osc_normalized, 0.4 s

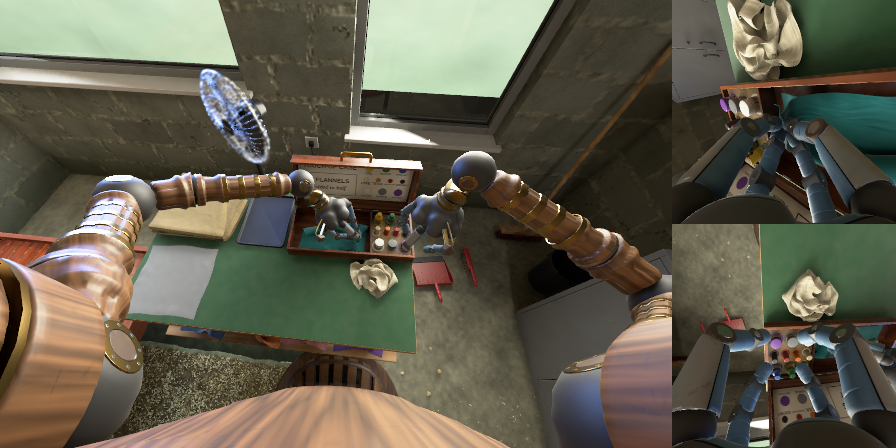R 491 -210 1039, -1 14 -99, 71 70 9, 60, tips 0 -40 179, 40 0 179, 0 40 179, -40 0 179. L 576 -32 899, -13 -62 -77, -60 67 -44, 0, tips 0 11 181, 14 -2 181, 2 -7 182, -12 4 181. Camera 104 2 1708, 53 4 -85, 7 -100 0

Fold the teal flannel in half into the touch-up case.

[0.000, 0.000, 0.000, 0.000, 0.000, 0.000, 0.38, 0.000, 0.000, 0.000, 0.000, 0.000, 0.000, 0.000, 0.000, 0.000, 0.000, 0.000, 0.000, -0.006, -0.022, -0.031, -0.238, 0.024, 0.051, 1.00, 0.000, 0.000, 0.000, 0.000, 0.000, 0.000, 0.000, 0.000, 0.000, 0.000, 0.000, 0.000]
